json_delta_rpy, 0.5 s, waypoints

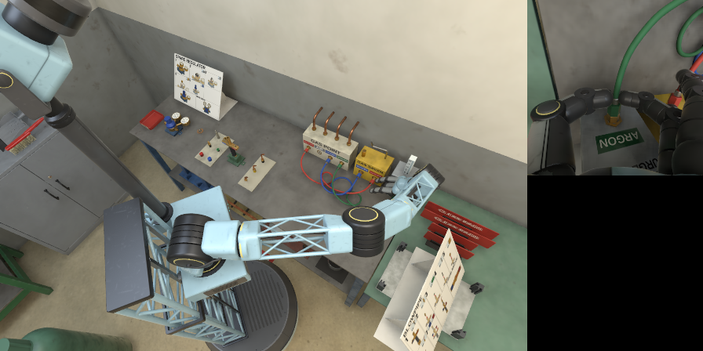R 887 83 43, -13 29 -95, -58 75 31, 6, tips 0 -15 158, 30 95 176, 0 14 161, -30 94 176. Base. Camera 279 -404 1344, 5 55 -84, 94 -32 -15

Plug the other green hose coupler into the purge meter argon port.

{"arm": {"position": {"x": -3.6, "y": -3.0, "z": 0.1}, "rotation": {"roll": -0.1, "pitch": 0.1, "yaw": 0.4}, "grip": 0.00, "thumb": {"thumb_x": 0.0, "thumb_y": 5.4, "thumb_z": -3.0}, "index": {"index_x": 0.0, "index_y": -0.7, "index_z": 0.8}, "middle": {"middle_x": 0.0, "middle_y": -10.9, "middle_z": -4.9}, "ring": {"ring_x": 0.0, "ring_y": -0.1, "ring_z": 0.1}}, "base": {"forward": 0.5, "left": 0.0, "turn_left": 0.2}}
